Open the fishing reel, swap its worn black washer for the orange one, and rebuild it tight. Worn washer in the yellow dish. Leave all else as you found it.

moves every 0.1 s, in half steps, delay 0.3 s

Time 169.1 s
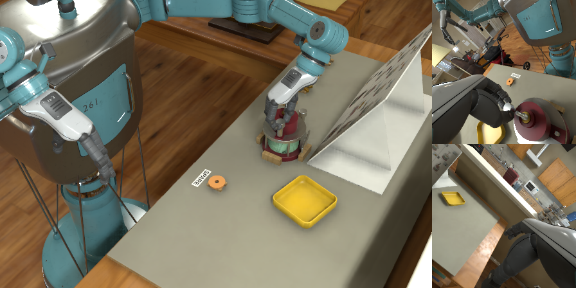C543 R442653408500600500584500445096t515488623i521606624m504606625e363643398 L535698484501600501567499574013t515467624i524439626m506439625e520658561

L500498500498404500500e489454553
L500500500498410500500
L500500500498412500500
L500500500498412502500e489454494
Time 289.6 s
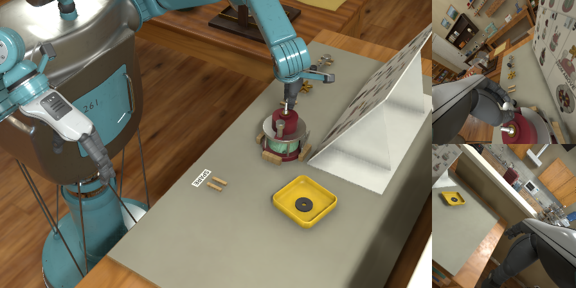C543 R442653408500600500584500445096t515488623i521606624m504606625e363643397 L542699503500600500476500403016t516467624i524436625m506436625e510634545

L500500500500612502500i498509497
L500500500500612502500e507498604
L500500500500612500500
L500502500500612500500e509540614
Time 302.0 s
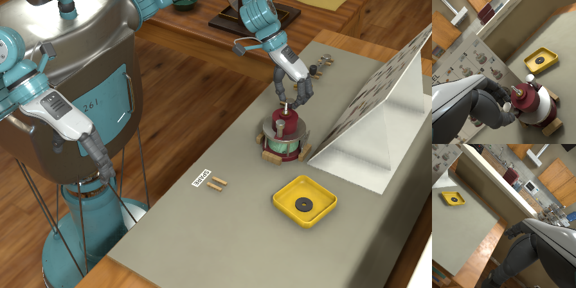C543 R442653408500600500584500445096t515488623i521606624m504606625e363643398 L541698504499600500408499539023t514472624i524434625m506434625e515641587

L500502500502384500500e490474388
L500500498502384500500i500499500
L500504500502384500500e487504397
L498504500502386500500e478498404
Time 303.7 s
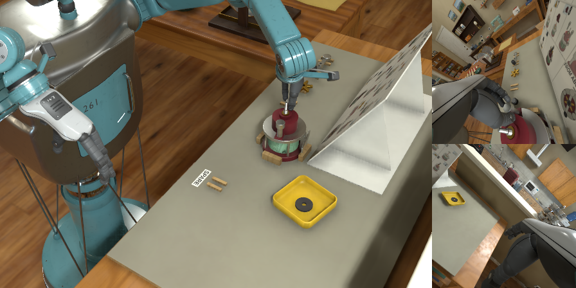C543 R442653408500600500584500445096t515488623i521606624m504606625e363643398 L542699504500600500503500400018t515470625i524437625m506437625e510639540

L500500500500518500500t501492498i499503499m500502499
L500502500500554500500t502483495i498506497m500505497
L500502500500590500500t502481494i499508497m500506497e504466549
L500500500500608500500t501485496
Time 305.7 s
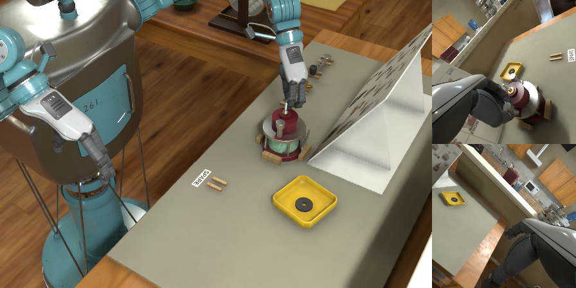C543 R442653408500600500584500445096t515488623i521606624m504606625e363643397 L542699504500600500476500597014t515468624i524439625m507439624e514648596

L498500500t501485496i499507498m499506498
L500500500502490500500t500494498i500503499m500502499
L500498500502460500500t500501500i500499500m500499500
L498498500500430500500t500501500
L498498500500414500500t501502500i499498500m500498500
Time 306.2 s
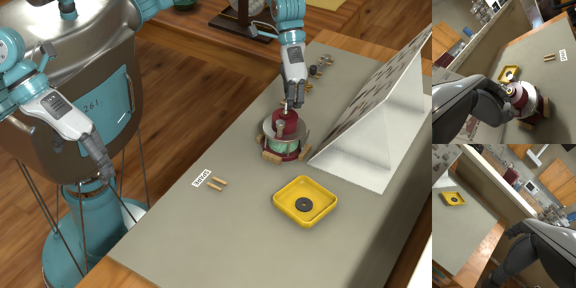C543 R442653408500600500584500445096t515488623i521606624m504606625e363643397 L542699504500600499477501597014t515468624i524439625m506439625e514648596

L500498500500406500500t501502500i500498500m500498500
L500496498500400500500t501502500i500497500
L500496498500392500500i500498500
L500498498500386500500t500501500m500499500
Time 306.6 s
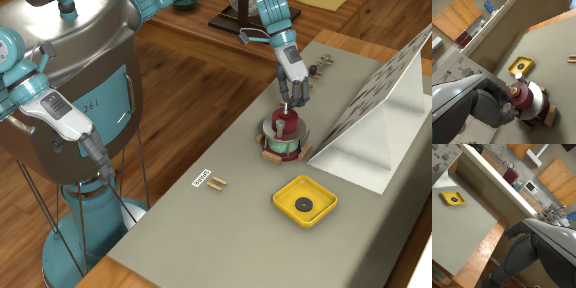C543 R442653408500600500584500445096t515488623i521606624m504606625e363643397 L542699504500600500433500574019t515470624i524436625m506436625e513643593

L500500500502384500500t500501500m500498500e504470394
L500500500502384500500
L500500500502386498500t500501500
L500504500502386500500e493504398
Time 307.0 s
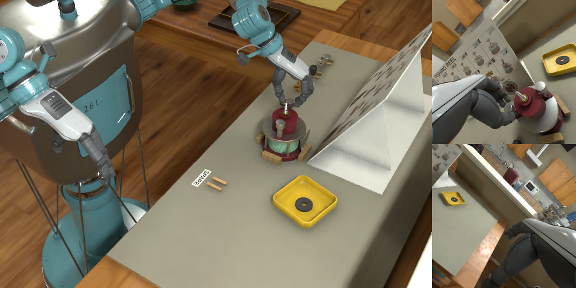C543 R442653408500600500584500445096t515488623i521606624m504606625e363643397 L542698504499600499400499505022t515472624i524434625m506435625e515637575

L498504500502384500500e485502399
L498504500502384500500e478500404
L500504498502386500500
L500502498500398500500e483520431
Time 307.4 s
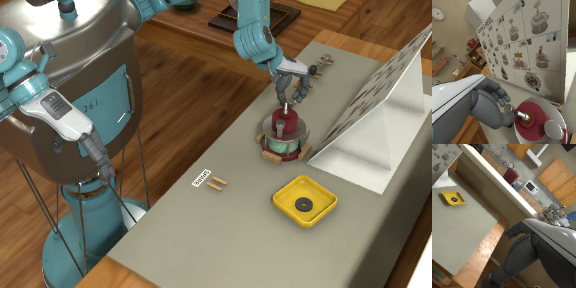C543 R442653408500600500584500445096t515488623i521606624m504606625e363643397 L542699504500600499430499429023t515472624i524434625m506434625e514636554

L498504500500438500500
L500498498500478500500
hold
hold
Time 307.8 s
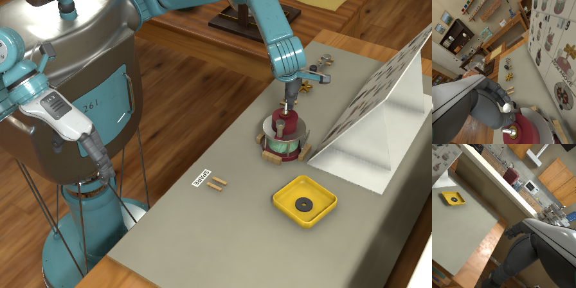C543 R442654408500600500584500445096t515488623i521606624m504606625e364644397 L542699504500600500499500400023t515472624i524434625m506434625e511639541

hold
Lt500497500i500503500m500503500
L500500502t500495500i500505500m500505500
Li500505500
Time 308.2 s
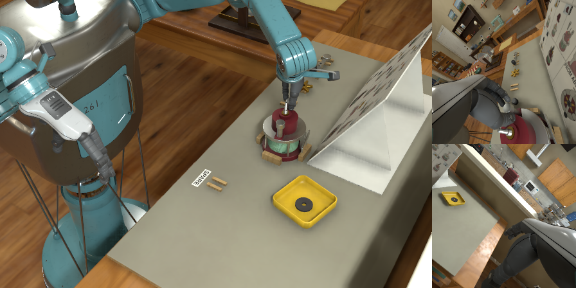C543 R442653408500600500584500445096t515488623i521606624m504606625e364644397 L542699504500600500503500400023t515472624i524434625m506434625e510639540

L500500500500502500500t500499500i500505500m500505500
L500500500500506500500i500501500m500501500
L500500500500518500500t501492498i499504499m500503499
L500502500500554500500t501484495i498507497m499506497e498472528
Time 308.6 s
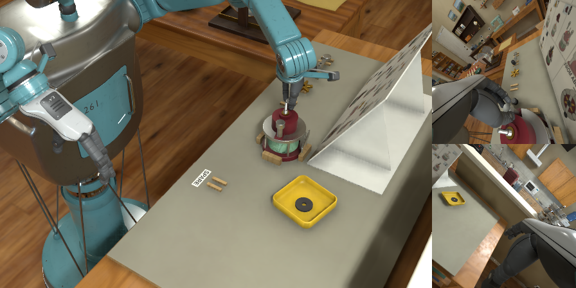C543 R442653408500600500584500445096t515488623i521606624m504606625e364644397 L542699504500600500503500400017t515470625i524438626m507438625e511639541

L500502500500590500500t502480493i498509496m499508496
L500500502500608500500t501481494
L500500502500612500500i499509497m500508497e506468579
L500500502500612500500
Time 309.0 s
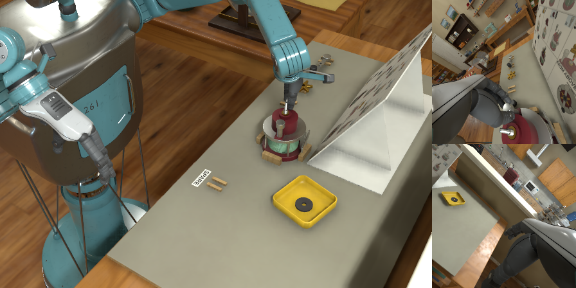C543 R442653408500600500584500445096t515488623i521606624m504606625e363643398 L542699504500600500475500403014t516468624i524439625m506439625e511634546

L500500502500612500500e506484598
L500500502500614500500
L500502502500614502500
L500502502500612502500e511548616
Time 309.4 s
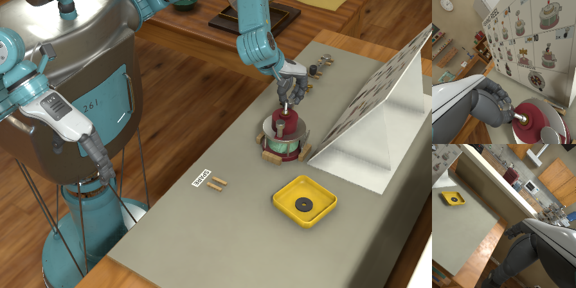C543 R441653408500600500584500445096t515488623i521606624m504606625e363643398 L542699504500600501412500452013t516468624i524439625m506439625e512629563

L500500502498612502500
L502502502498606500500
L502502502498598500500e494534562
L502500502500592502500
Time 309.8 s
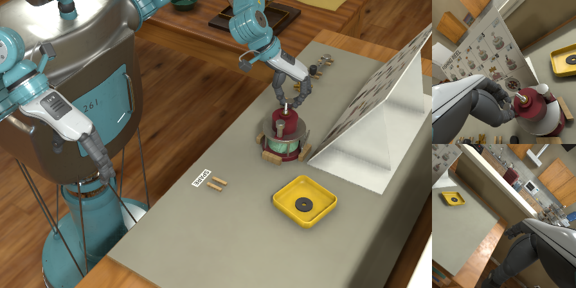C543 R442653408500600500584500445096t515488623i521606624m504606625e363643397 L541699504500600501405500532013t516467624i524439625m506439625e513637586

L502500500500588502500
L502500500498580502500t499483494i498510497m500509496e513552508
L502500500498552500500
L500500500498522500500
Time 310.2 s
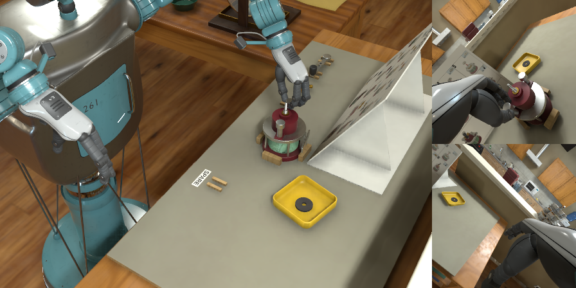C543 R442653408500600500584500445096t515488623i521606624m504606625e363643397 L542699504500600501449499586013t516467624i524439625m506439625e513644596

L500500500
hold
Lt500486496i498508498m500507497
L500500500502498500500t500495499i499503499m500503499
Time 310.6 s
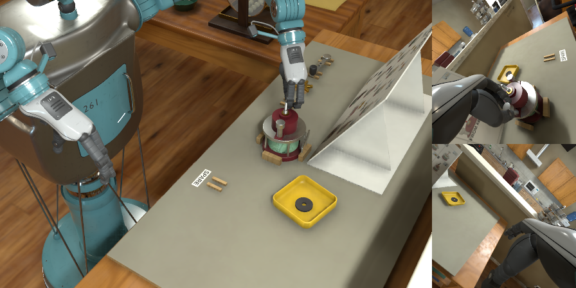C543 R442653408500600500584500445096t515488623i521606624m504606625e363643397 L542699504500600499479501598013t515467624i524440625m506439625e514649596

L500500500502492500500t500501500i500499500m500499500
L500500500500464500500t500501500m500499500
L500498500500432500500t500501500i500498500m500498500
L500498502500414500500t500502500i500498500m500498500
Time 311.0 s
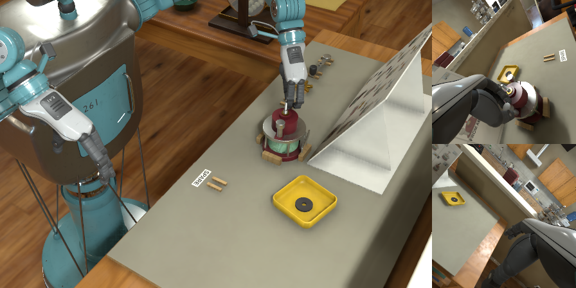C543 R442653408500600500584500445096t515488623i521606624m504606625e363643397 L542699504500600500476500597015t515469624i524439626m506438625e514649596

L500498500500406500500t500503500i500497500m500497500e506484471
L500498498500402500500t500502500
L500498498500394500500
L500500498500388500500i500499500
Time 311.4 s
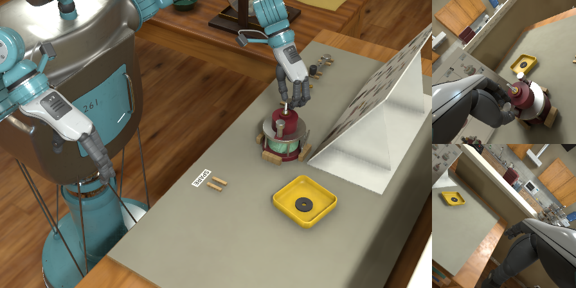C543 R441653408500600500584500445096t515488623i521606624m504606625e363643398 L542699504500600500428500569021t515471624i525436626m506435625e514645594

L500504498500386500500t500501500i499499500e506470394
L498504498500392498500e498470393
L498500498502430498500
L498500500
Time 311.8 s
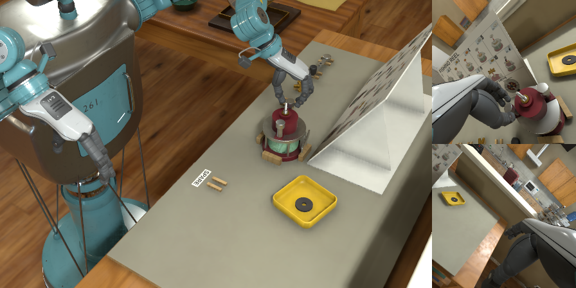C543 R442653408500600500584500445096t515488623i521606624m504606625e363643398 L542699504499600499400499497023t515472624i524434626m506434626e516640576

hold
hold
hold
hold
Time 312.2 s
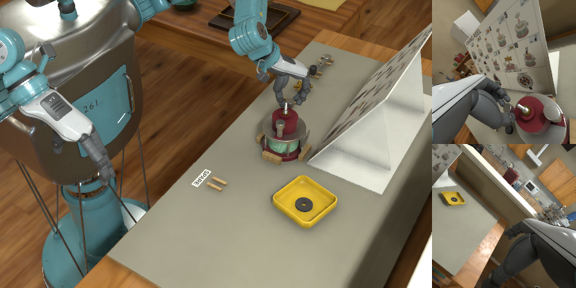C543 R442653408500600500584500445096t515488623i521606624m504606625e363643397 L542699504501600500406501467024t515473624i524434626m506434626e516637568

hold
Lt500497500i500504500m500503500
Lt500495500i500506500m500506500
Lt500495500i500506500
L500500500500502500500t500498500i500507500m500506500
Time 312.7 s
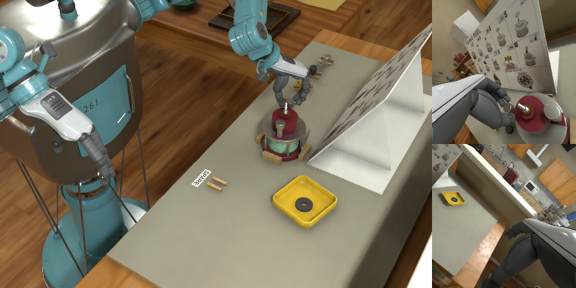C543 R442653408500600500584500445096t515488623i521606624m504606625e363643397 L542699504500600500406500467023t515472624i524434626m506434626e516637568

L500500500500506500500i500503499m500501499
L500502500500516500500t501491498i499505498m500504498
L498502500500552500500t502483495i498508497m499507497e500502548
L500502500500590502500t502479493i498510496m499509496
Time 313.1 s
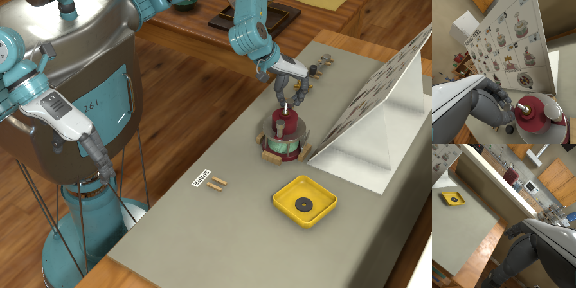C543 R442653408500600500584500445096t515488623i521606624m504606625e363643397 L542699504500600500405500469016t515470625i524439626m506439626e516637568

L500502502500608502500t502481493e497526602
L500502502498610500500t501481493i498512496m500510496
L500500502498606500500m500509496e490534579
L500500500500600500500
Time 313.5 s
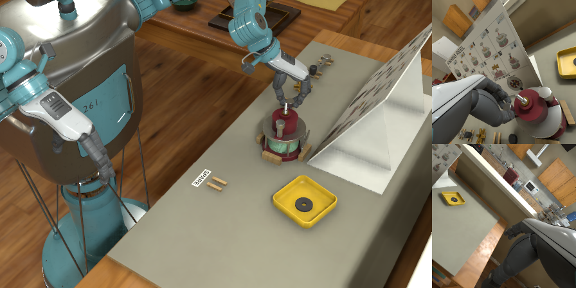C543 R442653408500600500584500445096t515488623i521606624m504606625e363643398 L542699504500600501403500523013t516468624i524439626m506440625e515640583

L500500500500594500500
L500500502498590502500
L500500500498580502500
L500500500500548500500
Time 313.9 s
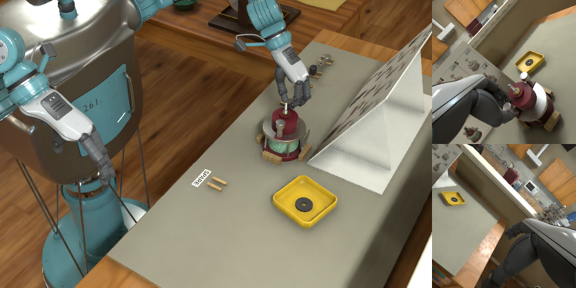C543 R442653408500600500584500445096t515488623i521606624m504606625e363643398 L542699504500600501444500583013t516468624i524439626m506440625e514647595

L500500500500518498500e502500498
hold
hold
L500500500500498500500t500486496i499508498m500506498
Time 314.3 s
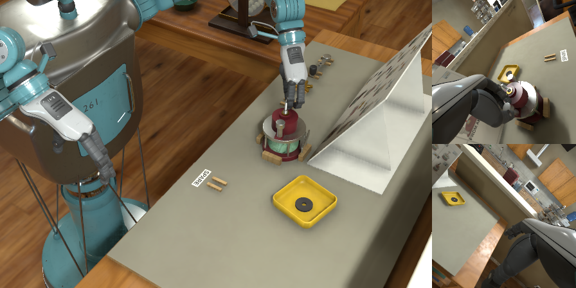C543 R442653408500600500584500445096t515488623i521606624m504606625e363643398 L542699504500600499478501598013t516468624i524439626m506440625e514650596

L500498500500490500500t500496499i500502499m500502499
L500498500502462500500t500501500i500499500m500499500
L500498500502432500500t500501500i499499500m500499500
L498498502500412500500t500502500i499498500m500498500
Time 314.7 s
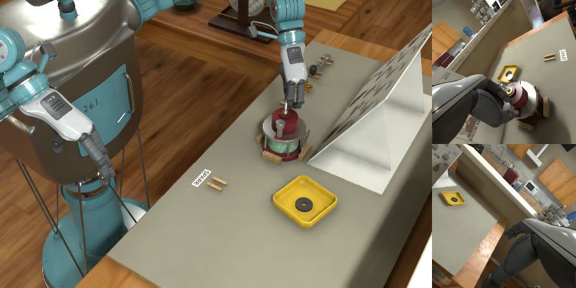C543 R442653408500600500584500445096t515488623i521606624m504606625e363643398 L542699504500600499475501597014t515468624i524439626m506440625e514650596

L498496500500402500500t501502500i500498500m500498500
L500496498500396500500t501503499i500497499m500497499
L500496498498390500500i500497499
L500496498498386500500t500501500i500497500
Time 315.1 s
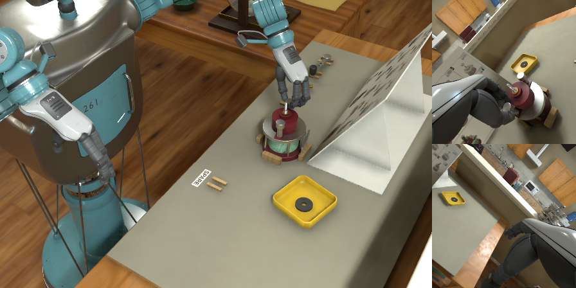C543 R442653408500600500584500445096t515488623i521606624m504606625e363643397 L542699504500600501426499567020t515471624i524436626m506436626e514645593

L500500498500384500500i500499500e506474394
L500502498502384500500e497472385
L500502500502384500500
L498502500502386500500e489496398
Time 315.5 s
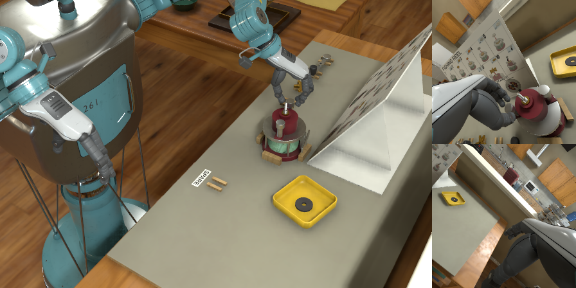C543 R442653408500600500584500445096t515488623i521606624m504606625e363643398 L542698504500600499400500492024t516473624i524433625m506434625e516639575

L498506500502386502500e481494399
L498506498502386500500e476496408
L500502498500386500500e478508421
L500502498500400500500t500501500
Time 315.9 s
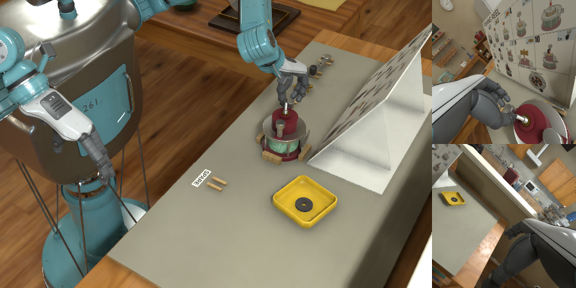C543 R442653408500600500584500445096t515488623i521606624m504606625e363643398 L542699504500600500439500421024t516473624i524433625m506434625e514637554

L500502498500442500500
L500502500500480500500
L498500500
hold
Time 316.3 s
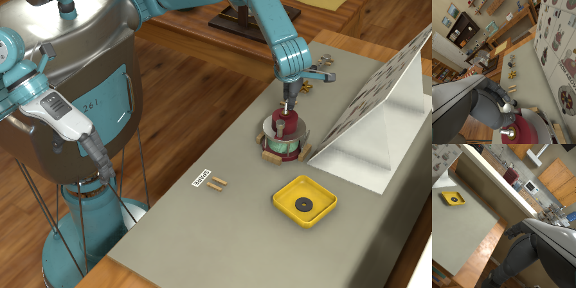C543 R442654408500600500584500445096t515488623i521606624m504606625e363643398 L542699504500600500502500400024t515473624i524433625m506434625e511640541

hold
hold
hold
Lt500497500i500504500m501503500
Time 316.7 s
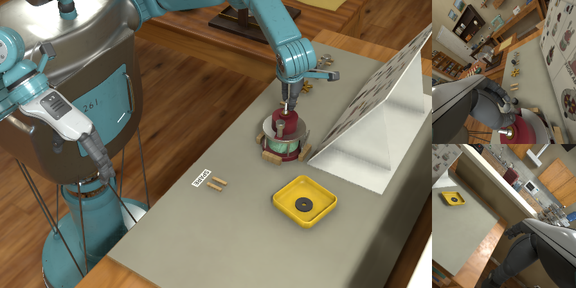C543 R442653408500600500584500445096t515488623i521606624m504606625e363643398 L542699504500600500503500400024t515473624i524433625m506434625e511640541

Lt500496500i500505500m501504500
L500500500500502500500t500496500i500505500
Lt500496500i500505500m500504500
Lt499500500i500501500m499500500
Lt501491497i499504498m499504498
L500500500500502500500t502482494i498508497m499507497
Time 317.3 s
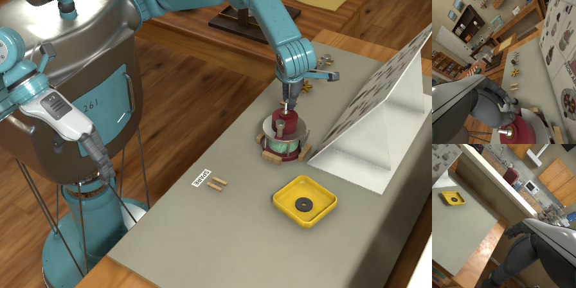C543 R442653408500600500584500445096t515488623i521606624m504606625e363643398 L542699504500600500502500400018t515470624i524438626m507437625e511640541

L500500500500506500500t502478492i498511496m500510496
L500498500500516500500
L500500500500534500500i498511496
L500500500500544500500e499478524
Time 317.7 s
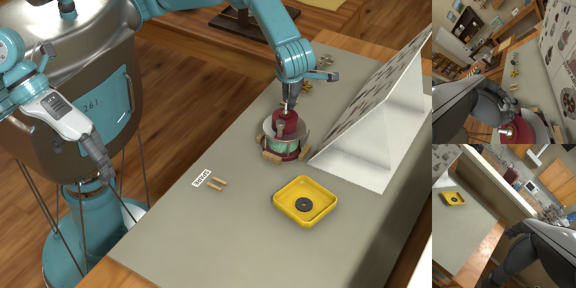C543 R442653408500600500584500445096t515488623i521606624m504606625e363643398 L542699504500600500500500400014t516468624i524439625m506439624e511640541

L500500502500538500500m499510496
L500500500500526500500
L500500500500520500500
L500500500500518500500
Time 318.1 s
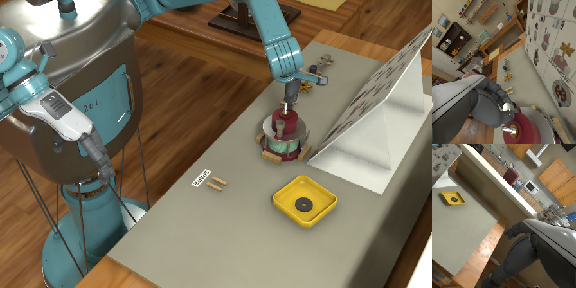C543 R442653408500600500584500445096t515488623i521606624m504606625e363643398 L542699504500600500474500403013t516468624i524439625m506439624e511637545

L500500500500518500500
L500500500500522500500
L500500502500538500500
L500500502500550500500e502482534
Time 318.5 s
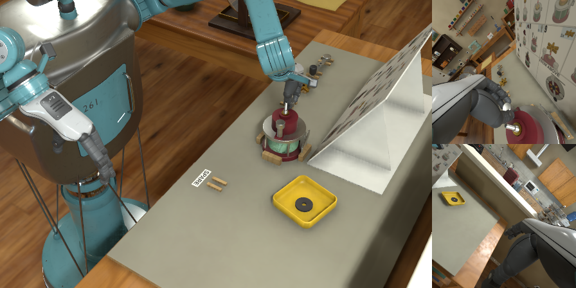C543 R442653408500600500584500445096t515488623i521606624m504606625e363643398 L542699504500600501461501408013t516468624i524439625m506440625e511635547

L500500500498556500500
L500500500500556500500
L500500500500556500500
L500500500500556500500t500480492m500509496e502490547
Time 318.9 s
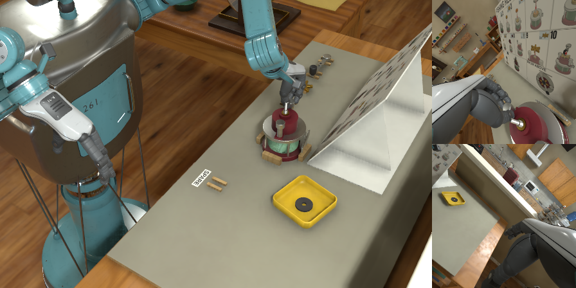C543 R441653408500600500584500445096t515488623i521606624m504606625e363643398 L542700504500600500433500426013t516468624i524439625m506440625e512632554

L500500502500556502500
L500500502500556502500
L500500500500558500500
L500500500498558500500e501502557
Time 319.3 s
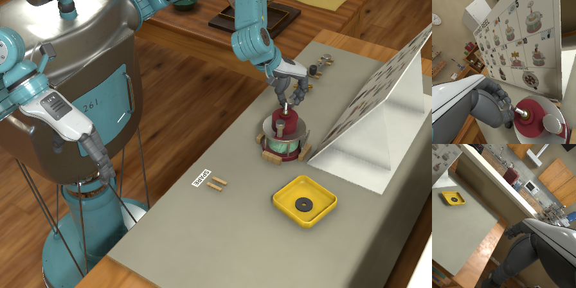C543 R442653408500600500584500445096t515488623i521606624m504606625e363643397 L542700504500600501409500459013t516467623i524439625m506440625e512631563

L500500500498556500500
L500500500500556500500
L500500500500556500500
L500500500500552502500t498480493
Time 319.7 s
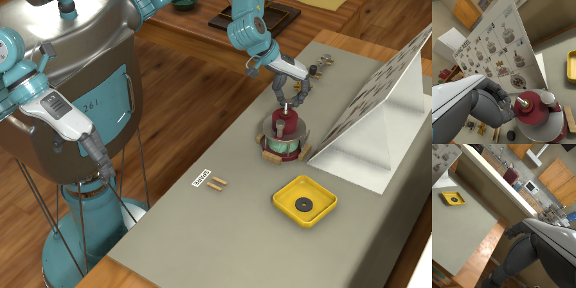C543 R442653408500600500584500445096t515488623i521606624m504606625e363643398 L542700504501600500400501500013t516467623i524439625m506440624e513632575

L500500500500490500500
hold
hold
hold
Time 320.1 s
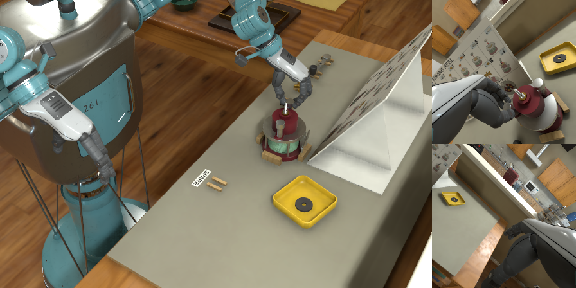C543 R442653408500600500584500445096t515488623i521606624m504606625e363643398 L542700504500600500403500523013t517467623i524439625m506440624e513634581

hold
Lt499485495i499508497m500507497
L500500500500500502500t499495498i500503499m500502499
Lt500501500i500499500m500499500
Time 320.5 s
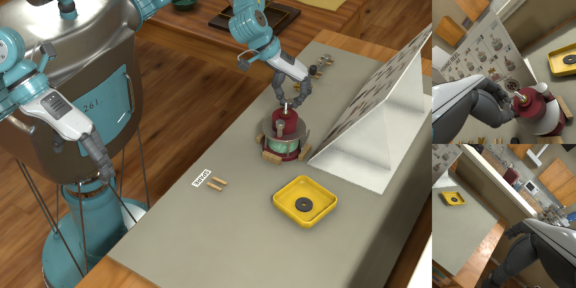C543 R442653408500600500584500445096t515488623i521606624m504606625e363643398 L542700504501600500401501516013t515467624i524439625m506440625e513634580

L500498500t500501500i500499500m500499500
L500484500t500502500i499498500m500498500e493486505
L500466500t500502500i500498500m500498500
L500446500m500498500
L500442500t500502500i500498500m500497500
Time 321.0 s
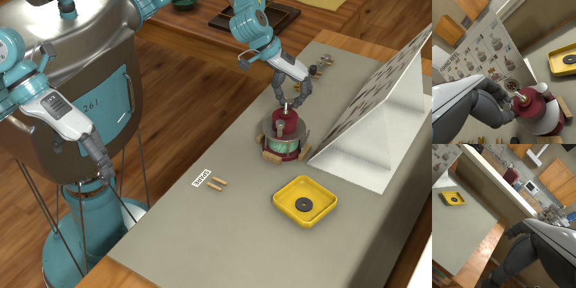C543 R442653408500600500584500445096t515488623i521606624m504606625e363643397 L542699504500600500401500516017t516469624i524437625m505438625e513633580

L500460500
Lm501498500
Lt500501501
hold
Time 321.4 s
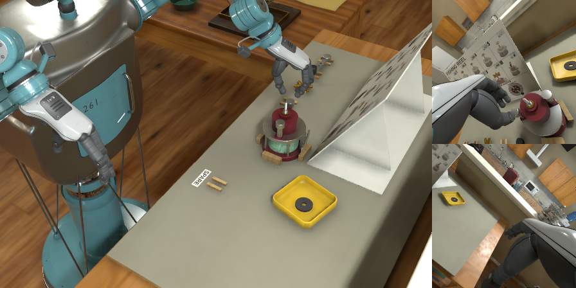C543 R442653408500600500584500445096t515488623i521606624m504606625e363643398 L542689504500600500401500516021t516471624i524435625m506435625e511629581

Li500499501
Lt500504501i500493502m500503498
Lt500516502i498481503m499516486
Lt500529501i495470500m499521470
Lt500533498i495469497m499518459
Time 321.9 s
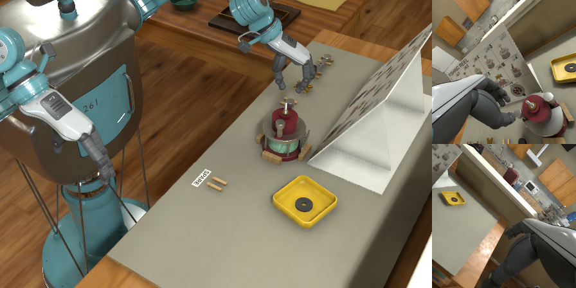C543 R442653408500600500584500445096t515488623i521606624m504606625e363643398 L542688504500600500401500516024t515473625i524434626m506434625e511629581

Lt500525496i494479495m501507466
Lm501502483
Lm501501494
Li499497499m500500497
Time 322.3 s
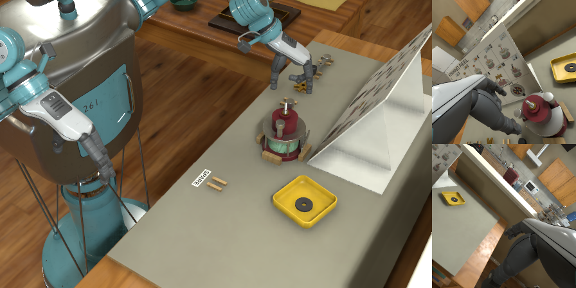C543 R442653408500600500584500445096t515488623i521606624m504606625e363643398 L542688504500600500401500516060t515503625i519400626m505457587e511629581

Lm500499497
hold
L501500504500502500500t500491502i499504501
L509496527500506500500t500486502i499511502
